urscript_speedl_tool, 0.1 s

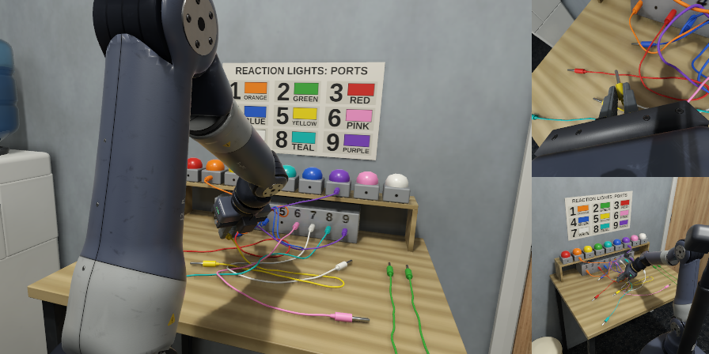R -78 281 753, -36 73 58, 86 1 52, 13. Base. Camera 1175, 1 20 98, 100 -3 0

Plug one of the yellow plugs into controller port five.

speedl(in_tool([0.001, 0.065, -0.040, -0.75, 0.01, 0.82]), a=5)
rq_move(255)
set_base([0.000, 0.000, 0.00])
